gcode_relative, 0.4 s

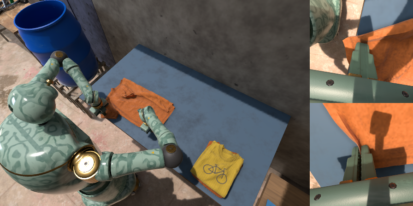R 432 -224 15, -1 0 -100, 100 1 -1, 3. L 336 108 16, 1 0 -100, 100 2 1, 0. Base. Camera 163 -560 1020, 37 37 -85, 61 -79 -8

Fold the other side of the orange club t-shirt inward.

T1 G91 G1 X0.0 Y0.0 Z0.0 A0.0 B0.0 C0.0 S5.9
T2 G91 G1 X7.8 Y4.0 Z14.9 A0.0 B0.0 C-0.5 S37.0
